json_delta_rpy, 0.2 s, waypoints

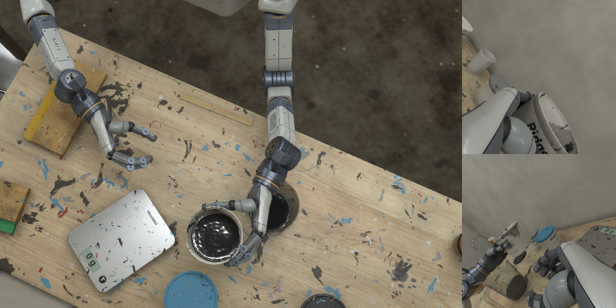R 502 74 167, -26 93 -24, 96 27 0, 31, tips 15 23 124, 21 70 125, 4 70 125, -13 71 122, -28 72 109. L 613 298 213, 75 -67 1, -67 -75 3, 96, tips 11 16 121, 22 -106 124, 3 -104 125, -13 -104 122, -28 -105 101. Camera 664 357 1269, -20 -10 -97, -42 91 -1

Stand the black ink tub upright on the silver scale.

{"right": {"position": {"x": 1.6, "y": -5.9, "z": 2.0}, "rotation": {"roll": 0.7, "pitch": -0.6, "yaw": 0.4}, "thumb": {"thumb_x": 0.2, "thumb_y": -0.5, "thumb_z": -0.1}, "middle": {"middle_x": 1.2, "middle_y": 1.0, "middle_z": 0.4}, "ring": {"ring_x": 0.2, "ring_y": -0.3, "ring_z": 0.2}, "little": {"little_x": -0.4, "little_y": 0.1, "little_z": 0.1}}, "left": {"position": {"x": 17.2, "y": -46.4, "z": -14.9}, "rotation": {"roll": -0.4, "pitch": -0.2, "yaw": -3.0}, "grip": 0.96, "thumb": {"thumb_x": 3.2, "thumb_y": -56.0, "thumb_z": 3.1}, "index": {"index_x": -1.2, "index_y": 31.7, "index_z": 4.9}, "middle": {"middle_x": 1.3, "middle_y": 17.4, "middle_z": 0.1}, "ring": {"ring_x": 1.0, "ring_y": 7.1, "ring_z": 1.2}, "little": {"little_x": 0.0, "little_y": 0.2, "little_z": 0.2}}}
